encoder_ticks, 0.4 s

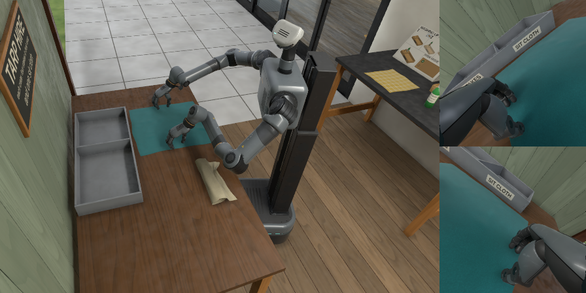R joints 40 61 -52 91 60 -44 22, 660 -277 17, -2 4 -100, 95 31 0, 44, tips 17 16 124, 26 77 125, 6 77 124, -15 77 121. L joints 39 33 -63 107 13 -90 90, 551 45 18, 0 -3 -100, -95 -31 1, 44, tips 17 -17 124, 26 -77 125, 6 -77 124, -15 -77 121. Torso joints 624. Base. Camera 437 1238 1129, -7 -72 -69, -100 3 7
2502,2744,1457,3080,2726,1552,2299,44,17,16,124,26,77,125,6,77,124,-15,77,121,2490,2427,1333,3269,2191,1026,3071,44,17,-17,124,26,-77,125,6,-77,124,-15,-77,121,624,0,0,2048

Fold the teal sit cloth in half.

2503,2737,1454,3071,2727,1554,2295,45,17,16,124,26,77,125,6,78,125,-15,78,121,2488,2424,1329,3259,2188,1033,3072,44,17,-16,123,26,-77,124,6,-78,124,-15,-77,121,623,0,0,2048
